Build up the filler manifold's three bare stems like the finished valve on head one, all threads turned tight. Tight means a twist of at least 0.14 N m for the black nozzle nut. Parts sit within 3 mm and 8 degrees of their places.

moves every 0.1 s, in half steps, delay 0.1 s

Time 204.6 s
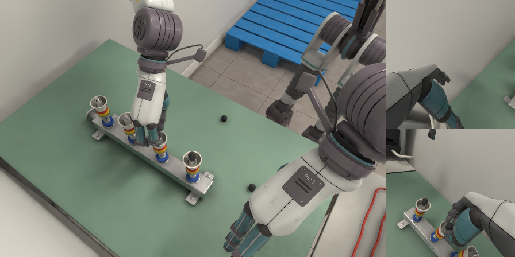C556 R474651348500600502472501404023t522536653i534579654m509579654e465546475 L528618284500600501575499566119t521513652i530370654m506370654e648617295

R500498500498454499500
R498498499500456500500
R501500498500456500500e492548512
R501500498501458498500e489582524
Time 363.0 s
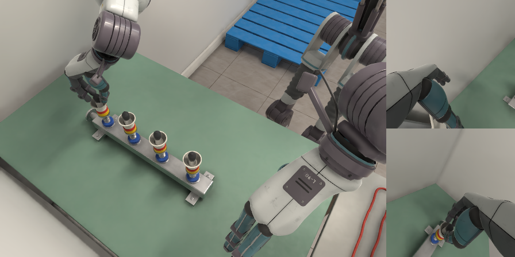C556 R428651378500600501403500526025t521534653i534579655m509579654e463567479 L528617284500600501575499566119t521513652i530370654m506370654e648617296

R500502500499396498500t500503500
R499502502498398499500e510494593
R499502502498408499500
R499498502496420499500
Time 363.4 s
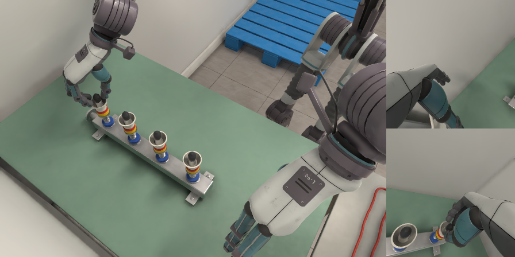C556 R428651378499600502412500453023t521536653i534580655m509579654e464566499 L528617284500600501575499566119t521513652i530370654m506370654e648618296

R500500500497428497500e508492538
R500500500499436498500
R498500499499444498500
R500502500499446498500
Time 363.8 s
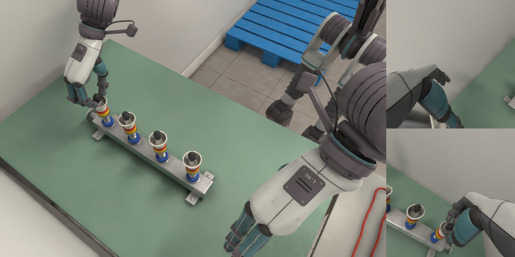C556 R428651378499600502447501415023t521536653i534580655m509579654e466564507 L528617284500600501575499566119t521513652i530370654m506370654e648617296

R498500499499446498500
R498498499499446498500
R499500498499446498500e498540491
R499500498499446498500e500560487
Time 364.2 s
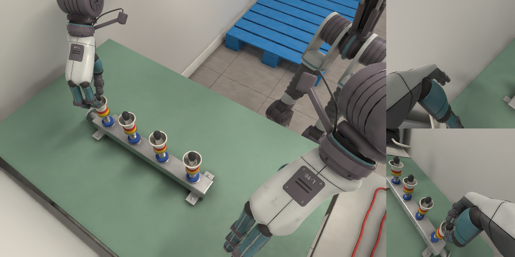C556 R428651378499600501484501401023t521536653i534580655m509579654e466566507 L528617284500600501575499566119t521513652i530370654m506370654e648617296

R500504500501440498500e501574475
R500500500501430498500e502580457
R501502498501422498500i500498500m500499500e503582434
R501506498501412498500t500504500i500495500m500496500
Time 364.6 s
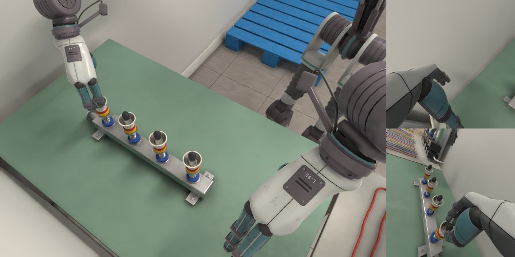C556 R428651378499600500532500405023t521536653i534580655m509579654e466580502 L528617284500600501575499566119t521513652i530370654m506370654e648617295

R501502498502408499500i500495500m500496500
R501498496502436499500t500504500i500495500m500495500
R503498497502474499500t500504500i500495500m500495500
R502498501t500499500i500495500m500495500
